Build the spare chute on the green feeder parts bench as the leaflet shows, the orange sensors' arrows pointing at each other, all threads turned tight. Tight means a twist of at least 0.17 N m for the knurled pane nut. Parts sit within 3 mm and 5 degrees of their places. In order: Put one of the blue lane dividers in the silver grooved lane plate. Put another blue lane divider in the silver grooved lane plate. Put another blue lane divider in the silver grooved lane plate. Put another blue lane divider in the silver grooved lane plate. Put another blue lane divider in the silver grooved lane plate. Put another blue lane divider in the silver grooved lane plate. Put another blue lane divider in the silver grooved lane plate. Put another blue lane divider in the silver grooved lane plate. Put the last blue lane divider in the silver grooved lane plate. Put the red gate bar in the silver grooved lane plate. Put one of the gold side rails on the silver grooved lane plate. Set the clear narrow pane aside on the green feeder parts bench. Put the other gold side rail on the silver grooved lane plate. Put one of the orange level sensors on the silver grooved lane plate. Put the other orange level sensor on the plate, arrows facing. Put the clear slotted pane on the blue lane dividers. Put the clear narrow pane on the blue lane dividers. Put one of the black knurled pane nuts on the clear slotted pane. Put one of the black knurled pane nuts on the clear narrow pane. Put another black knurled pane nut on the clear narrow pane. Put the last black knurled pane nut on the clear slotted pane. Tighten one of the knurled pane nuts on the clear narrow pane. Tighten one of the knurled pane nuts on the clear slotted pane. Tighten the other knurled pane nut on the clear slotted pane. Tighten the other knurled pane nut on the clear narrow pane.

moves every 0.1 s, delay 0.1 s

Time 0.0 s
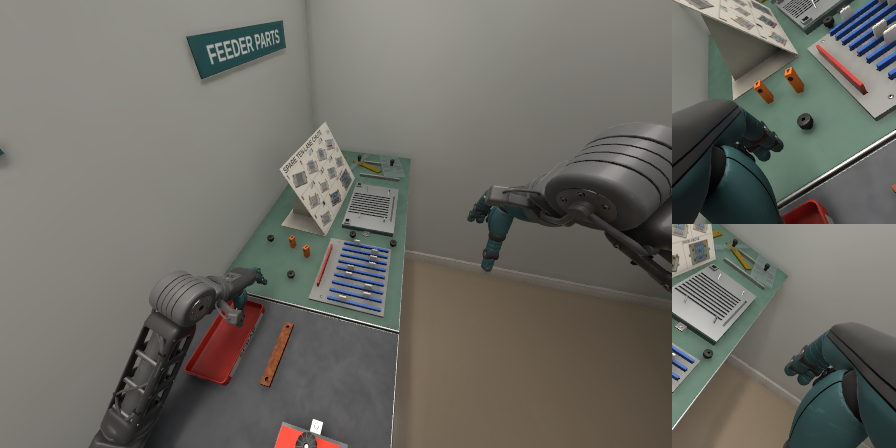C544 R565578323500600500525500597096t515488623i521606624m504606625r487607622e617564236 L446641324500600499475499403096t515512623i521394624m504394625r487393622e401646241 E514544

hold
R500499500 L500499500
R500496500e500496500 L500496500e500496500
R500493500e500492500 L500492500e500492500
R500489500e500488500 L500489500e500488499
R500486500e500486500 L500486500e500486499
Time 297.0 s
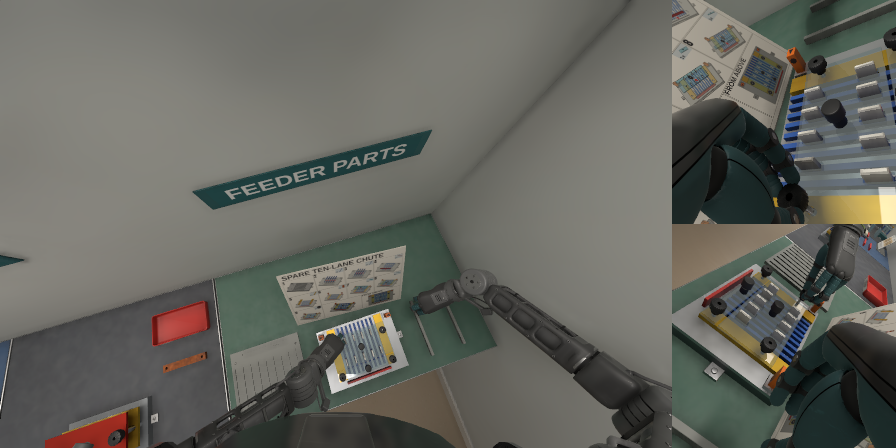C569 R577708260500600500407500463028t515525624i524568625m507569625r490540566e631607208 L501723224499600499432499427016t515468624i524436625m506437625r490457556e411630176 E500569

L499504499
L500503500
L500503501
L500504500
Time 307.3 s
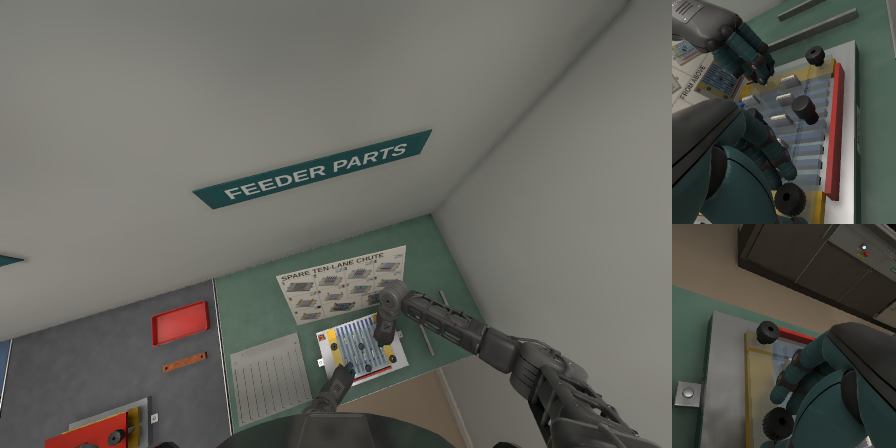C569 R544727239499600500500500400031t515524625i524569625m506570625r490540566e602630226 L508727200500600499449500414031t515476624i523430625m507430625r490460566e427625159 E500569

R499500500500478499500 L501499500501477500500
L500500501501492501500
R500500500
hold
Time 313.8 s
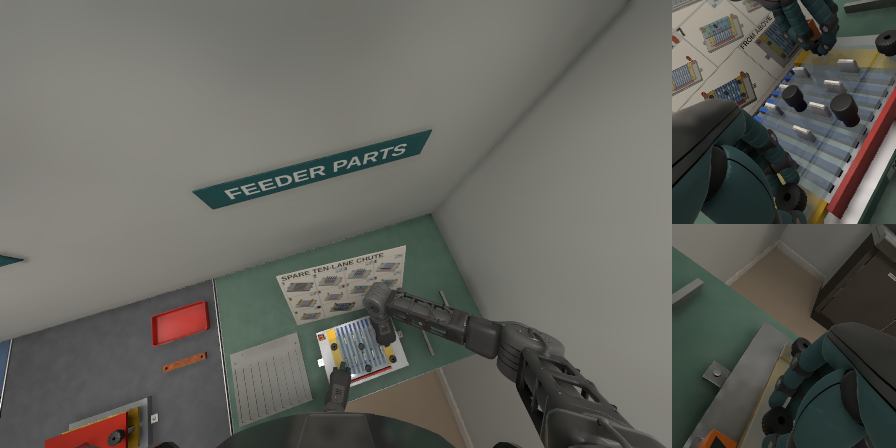C569 R544727239499600500529500404023t515528624i524566625m506566625r490540566e600630231 L508727201500600501477501403023t515472624i524435626m506435625r490460566e433623156 E500569

Ri500499500m500495500 Lt500492499i500506499m500506499r500500499
Ri500501500 Lt501486496i499508497m500508497r500500497
Rt501506498i500497499m500498498 Lt501483495i499509497m500508497
Rt501509498i500495499m500497498r500500497 Lr500500497
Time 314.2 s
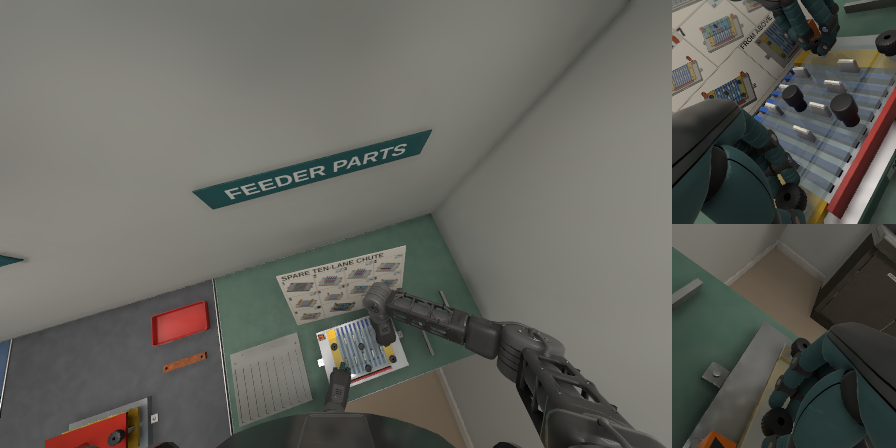C569 R544727239499600500529500404020t515529624i524564625m506562626r490540566e600630231 L508727201500600501477501403016t515469624i524437625m506439625r490460563e433624156 E500569

R500500500500510500500t501507498 L500499500500510500500t501490497i499507498m500504498r500500497
R500500500500531500500t501508498i499496499m500496498r500500497 L500500500499530500500
R501500500500546500500t501509498i499495499m500495498r500500497 L500500500499546500500r500500497e459508522
R501500500500549500500t501511497i499495498m500494498 L500499500500549500500t501489497m500505498
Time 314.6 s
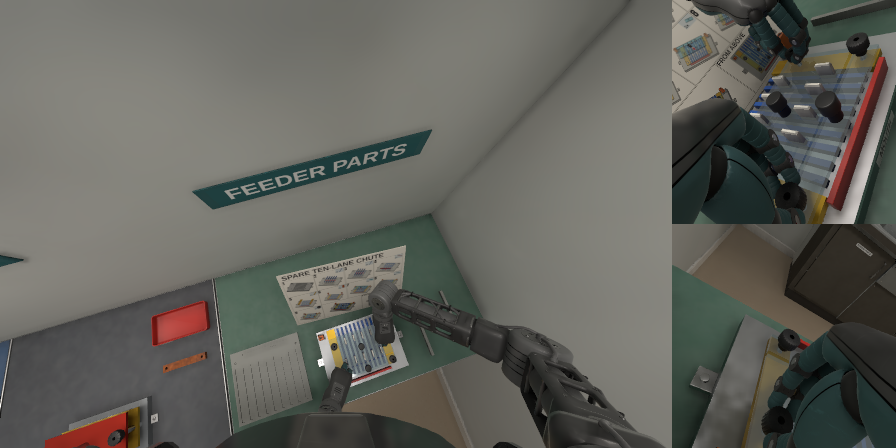C569 R544727239499600500492500400017t514530624i524563625m506562625r490540562e605629226 L508727201499600500444500417016t515469624i524437625m506438624r490459560e424625160 E500569

R501500500500547500500t502513496i499494498r500500497 L501499500501547500500r500499497e452520559
R501499500500545500500t503514496m500493497r500501497 L501499500500545500500t501487496i498508498
R501499500500543500500t503515495i498494498 L500500500499544500500t501485496i498508498m500506498r500499498e468517581
R501500499500543500500i498493498r500501498 L499500499499544500500t501484495i498509498m500506498r500499499e481511576
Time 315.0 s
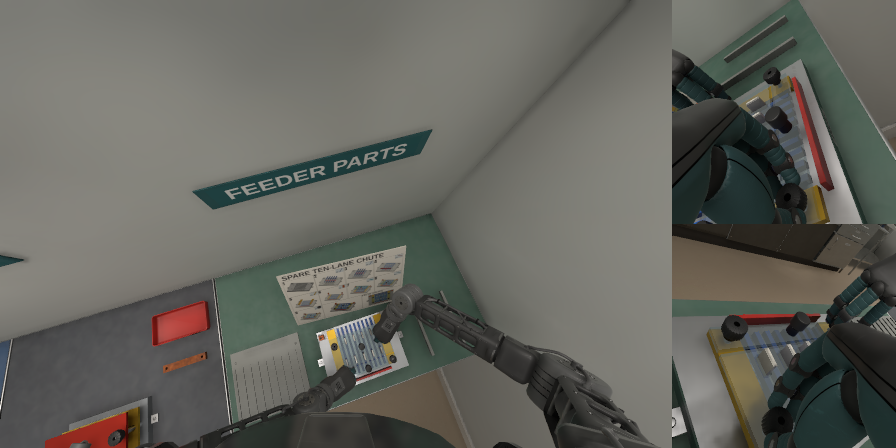C569 R540731240500600500433500426016t514531624i524562625m506562625r490541558e609630215 L505731201500600501405500468016t516470624i524438625m506439625r490458557e404637186 E500569

R501499499501544500500r500501498 L499500499499544501500e493507573
R500499499501544500500 L500500499499545501500m500507497r500499499e503505571
R500500499501545501500 L500500499499546501500e512503567
R500499499501547501500 L500500499499548501500e522501568
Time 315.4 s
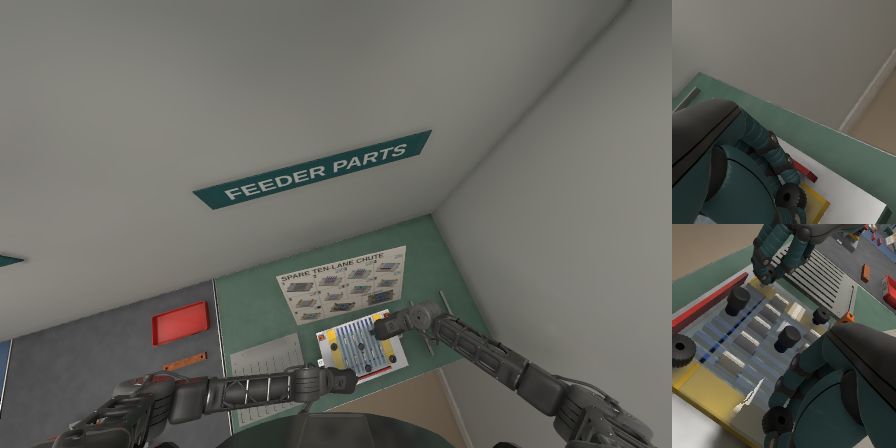C569 R544728239499600501401499489016t515532623i523563625m506562625r490542556e618622201 L508728200500600502408500540016t516469624i524438626m506438625r490457556e407635215 E500569

R499499499501550501500t502511497i499493498m499494498r500501499e496494451 L500500499499550501500
R497499500500553501500t502513496m499493497 L500500499499553501500e545494566
R497499500500553501500t502512497m500494498 L500500499499554501500
R497499500501552500500t502514496m500494498e433503418 L500500499499553501500
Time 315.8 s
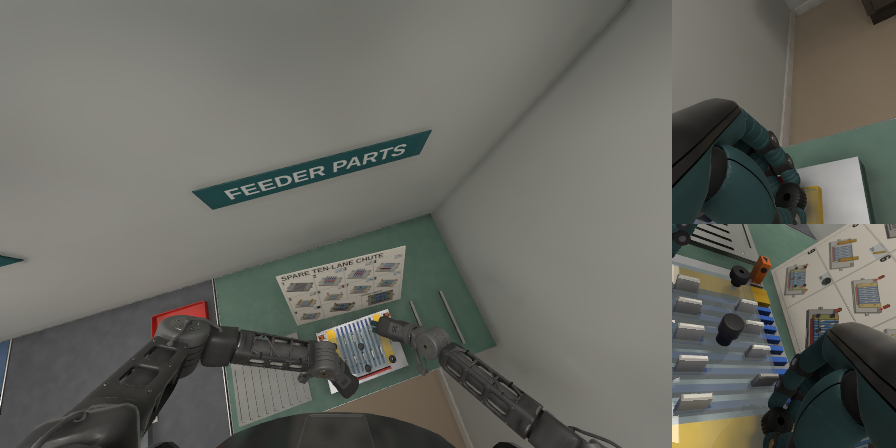C569 R544728239498600500415498552016t515530624i523562625m506561624r490543555e610621176 L508728200501600501452499588016t516469624i524438626m506439625r490457556e424633241 E500569

R499499499501542499500t503516495e433500434 L500499499499542501500
R499499499501523499500 L500499499499523501500
hold
R498499500500501500500t502512497i499494498m500495498
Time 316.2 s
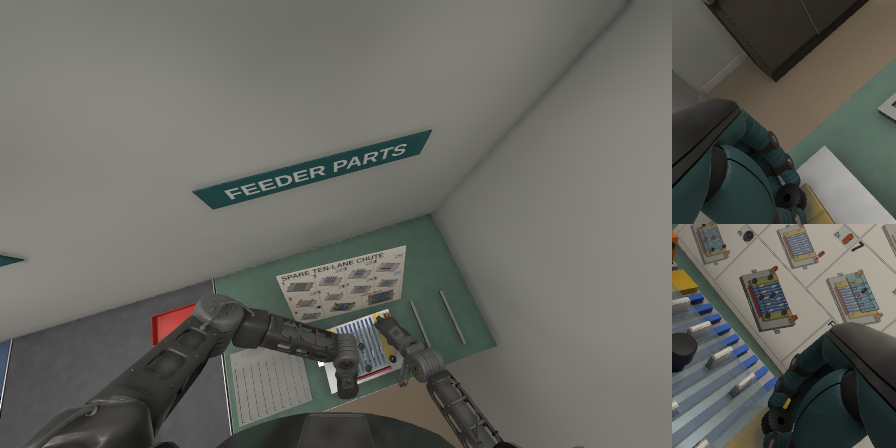C569 R544727239499600501441498581016t515531624i524562625m506561625r490543555e592621159 L509727200500600500490500599016t516469624i523438626m506439625r490457556e436632247 E500569

Rt502509497i499495498m500496498
hold
Lt499484495i499509497m500506498
hold
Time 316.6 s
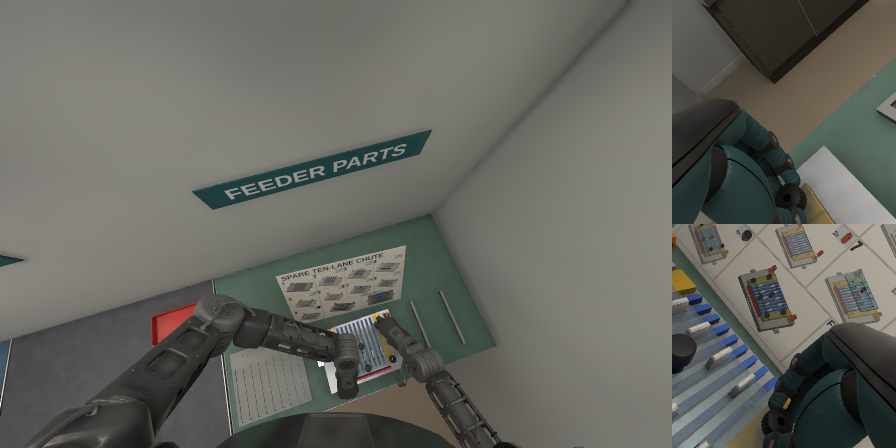C569 R544727239499600501441498581017t515530624i524562625m506561625r490543555e592621159 L508727200500600500490500599016t515469624i524438626m506439625r490457556e436632247 E500569

hold
hold
R498498500500497500500t501506499i500498499m500498499 L500500500500496500500t500491498i499504499m500504499
R498498500500491500500t500501500i500499500m500499500 L499500500500491500500t500499500i500501500m500501500
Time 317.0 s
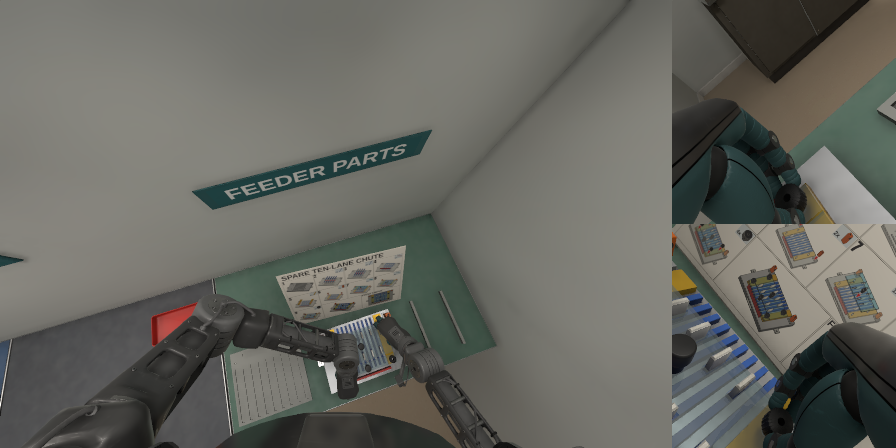C569 R544727239499600501440498580017t515530624i524562625m506561625r490543555e593621160 L508727200500600500487500599016t515470624i524439626m506439625r490457556e436633246 E500569

R498499501500475500500t500498500i500502500m500502500e545500536 L499500500501475500500t500502500i500498500m500498500
R499500500500458500500t500497499i500505500m500504500e559499560 L499500500501459500500t500503500i500496500m500496500
R500500501500449500500t500497499i500505500m500505500e559497578 L498500501500449499500t501505500i500492500m500492500r500501502e448505465
R503500501500446500500e544496579 L499500500500446499500t501505500r500501505
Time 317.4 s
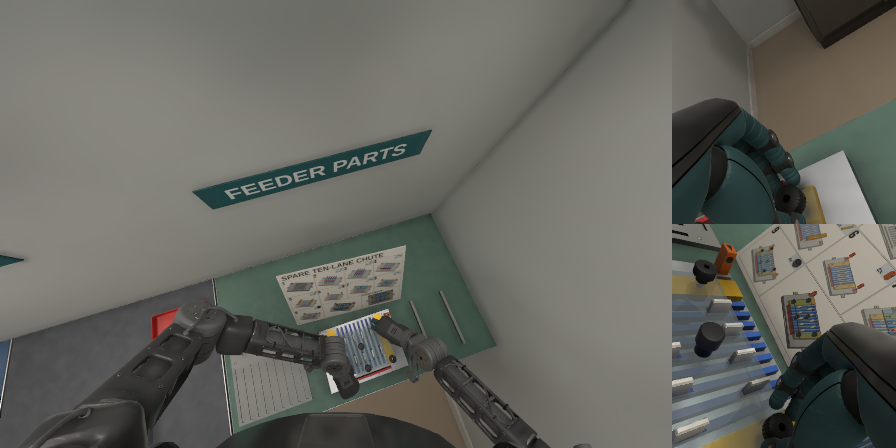C569 R543727239499600502409498540027t515524624i524566624m506565625r490543555e613621181 L508727200499600501441499581025t514474624i524434626m506434625r490457556e421634239 E500569

R504501500499448499500 L499500500500447499500t501502500r500503506
R502500499499450500500i500501500m500503500r500499503 L500499500501450499500r500502506
R501500500499453500500t500500501i500502501r500499505 L498500500501453499500i499500500r500501505e476500423
R501500501499455500500r500499505 L499501499501455499500e487496428
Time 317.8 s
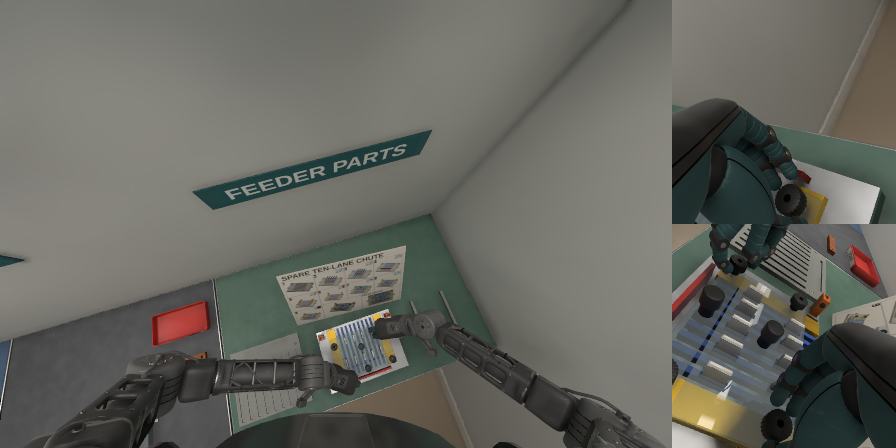C569 R544727239499600501405500470030t514524624i524568625m506569625r490542558e618622203 L508727200499600500402499522031t515476624i524430626m506430625r490460564e407635211 E500569

R500500501499456500500r500499506 L500500501501456499500r500500502e498494430
R500500500499456500500i500501500r500499505 L500500500501456500500e507491429
R500500500499456500500m501500500r500499504 L500500500501456500500e516489430
R499500501500455500500 L501500500502454500500e530484425
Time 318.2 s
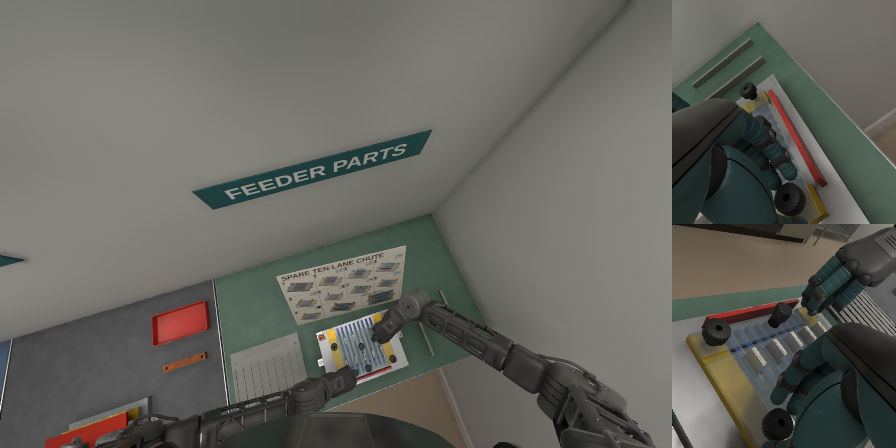C569 R544727239499600500441500419031t514524624i524570625m506569625r490541565e612626217 L508727200500600499408500460031t515476624i523430626m506430625r490460566e408632183 E500569

R499500501500453500500 L500500500501452500500
R499500500500450499500 L499500498501450500500e551477435
R499500500500448499500r500500501 L498501499501447500500
R499500501500457499500 L500500501501455500500
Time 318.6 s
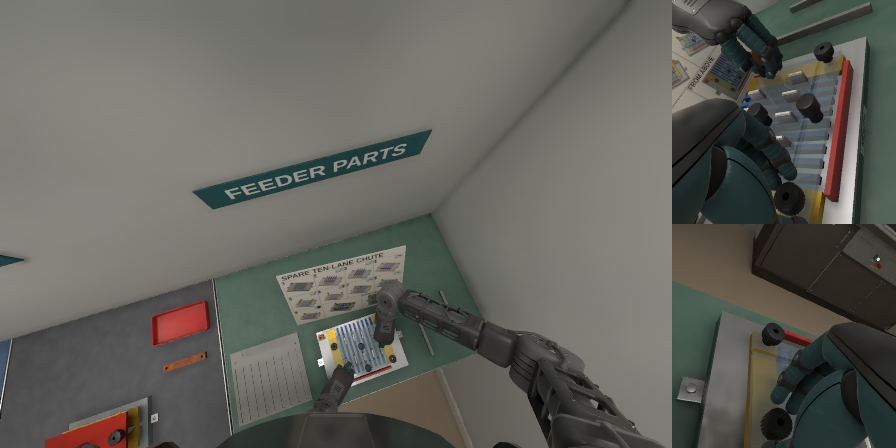C569 R543727239499600500517501401031t514524624i524570625m507569625r490540566e603629229 L508728200500600500465500406031t515476624i523430626m506430625r490460566e427624158 E500569

R500500500499477500500 L501499500501475500500
R499500501500493500500 L500499501
hold
hold
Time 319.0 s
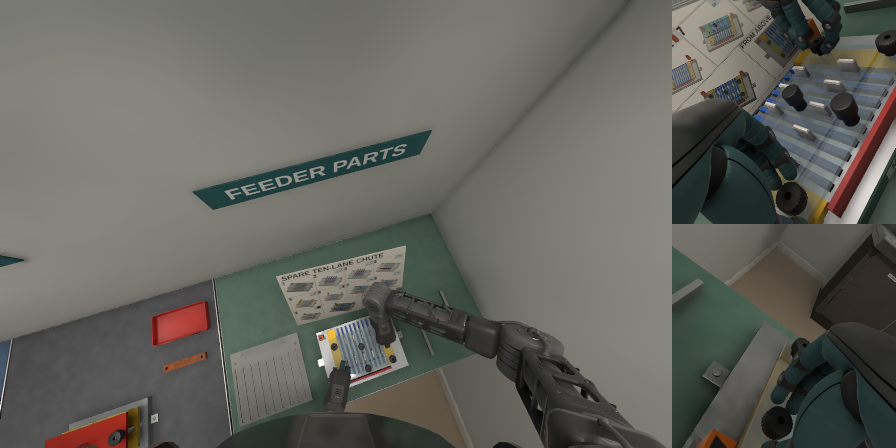C569 R543727239499600500529500404031t514524624i524570625m507569625r490541566e600630232 L508727200500600500477500403031t515476624i523430626m506430625r490460566e433623155 E500569

hold
hold
R501501499
R502501500
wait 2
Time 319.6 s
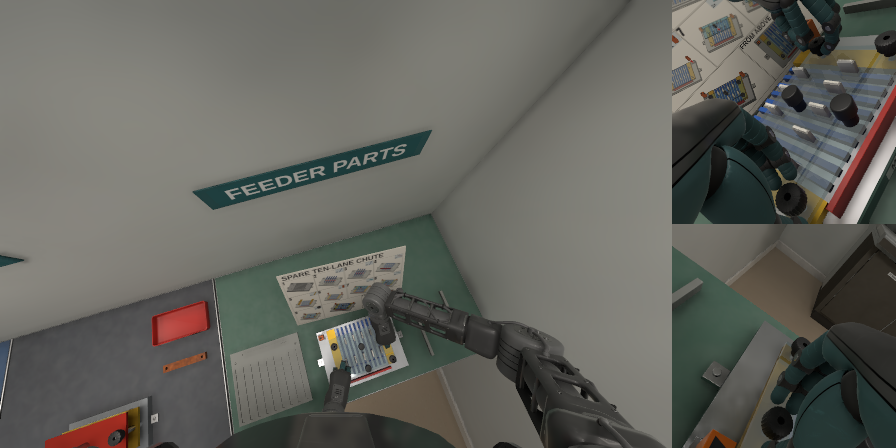C569 R544728239499600500529500404031t514524624i524570625m507569625r490541566e600630232 L508727200500600500477500403031t515476624i523430626m506430625r490460566e433623155 E500569

hold
Rt501505500i500495500m500496500 Lt500495500i500506500m500505500
Rt501504500m500497500 Li500505500m500504500
Rt501507499i500497499m499497499r500500499 Lt500493499i500504499m500503499r500500499
Rt500504500i500495500m500495500r500499500 Lt500496500i500507500m500505500r500500501
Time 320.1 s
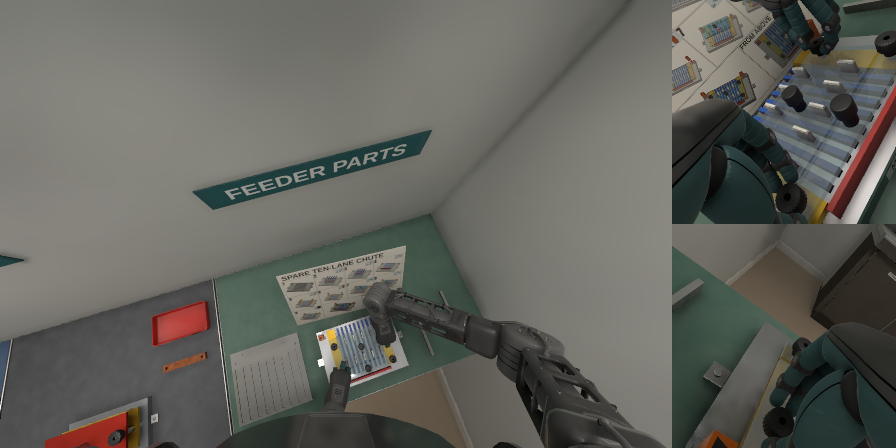C569 R544728240499600500529500404023t515528624i524566625m507567625r490541566e600630232 L508727201500600500477500403023t515472624i523435626m506434625r490460566e433623155 E500569

Rt500503500 Lt500501500i500505500r500500501
Rt500498500i500496500 Li500500499m500504500
Rt500505499i499499499m500499499r500500499 Lt500498500i500504499m500501500
Rt501512496i499496498m499496497r500500497 Lt500491498i499507498m500503498r500499499
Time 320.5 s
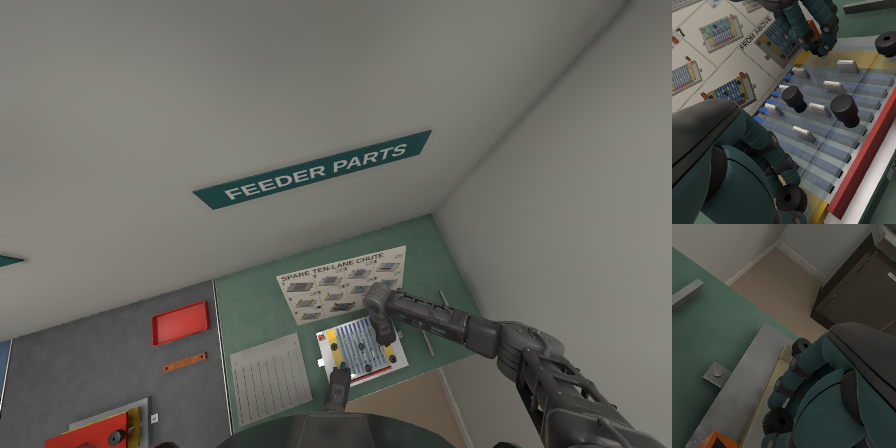C569 R544728239499600500529500404020t515529624i524563626m507564626r490540566e600630231 L508727201500600500477500403020t515472624i524437625m506438625r490460566e433623155 E500569

Rt502518495i499494498m499494497 Lt501485496i499510498m500506497r500500497
Rt501516495i499493498r500500497 Lt501484495i499510497m500506497
R500500499500502500500t501513496i499494498r500500497 L500500499500502500500r500500497
R500500499500519500500t500509497i499495498m500495498r500500497 L500500499500518500500i498510497r500500497
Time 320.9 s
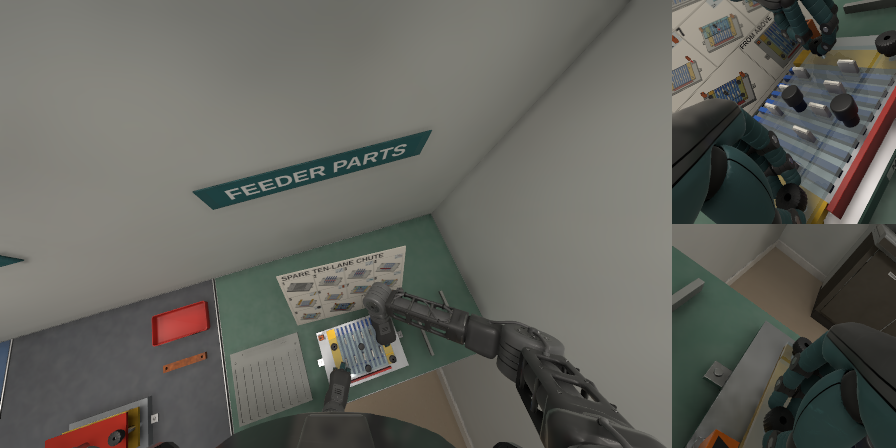C569 R544728240499600500528501404017t516532624i524563625m506564625r490540562e600630231 L508727201500600500476500403016t515470624i525438626m506439624r490460563e433623155 E500569

R500500499500538500500r500500497 L500500499500538501500m499506498r500500497e466506515
R500500499500548500500i499495499r500501497 L500500500500548501500t502484495i497511496r500500497
R500499499500548500500t502511497m500496499r500501497 L500500500500548500500r500500497e452518547
R500499500500546500500t502512497i499495499m500495499 L501500500500546499500r500499497
